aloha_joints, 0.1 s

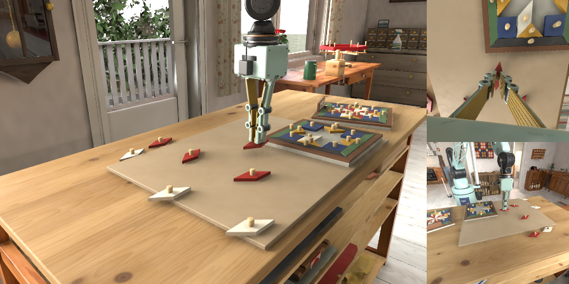R joints -33 37 109 0 34 133, 641 396 899, 0 0 -100, -98 18 0, 11. Torso joints 84. Camera 152 1122 1198, 63 -70 -35, -75 -67 -2
[-0.575, 0.648, 1.905, -0.002, 0.586, 2.329, 0.06, 0.084]

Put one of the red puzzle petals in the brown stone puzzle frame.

[-0.561, 0.597, 1.945, 0.004, 0.599, 2.243, 0.00, 0.084]
